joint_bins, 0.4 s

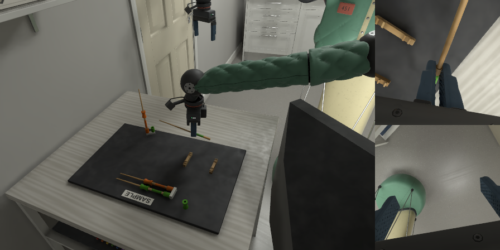R joints 1 122 -17 129 -72 59 -151, 511 -535 1099, 0 0 -100, 0 -100 0, 110. L joints 86 3 -102 62 -89 74 18, 908 -181 906, 4 -3 -100, -67 -74 0, 7. Torso joints 730. Base. Camera 1372 388 1492, -49 -64 -60, -76 64 -6

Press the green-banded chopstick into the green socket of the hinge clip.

128 128 128 128 128 128 128 255 134 123 121 145 97 88 197 1 128 128 128 128
